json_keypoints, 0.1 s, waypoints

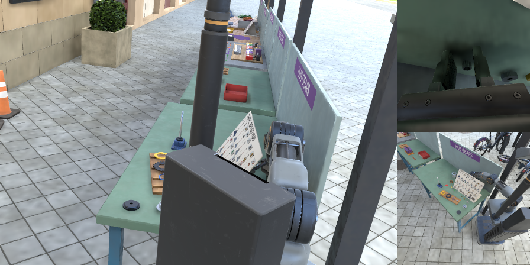R 585 376 872, 21 -6 -98, 22 98 -1, 28. Base. Camera -630 -392 1617, 66 66 -37, 73 -67 11
{"arm": {"points": [559.0, 383.3, 989.0, 579.3, 353.0, 872.1, 589.8, 399.8, 871.7]}, "base": [0.0, 0.0, 0.000]}

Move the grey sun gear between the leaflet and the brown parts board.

{"arm": {"points": [559.2, 382.3, 983.1, 579.7, 352.5, 866.2, 590.1, 399.3, 865.9]}, "base": [-0.3, 0.0, 0.000]}
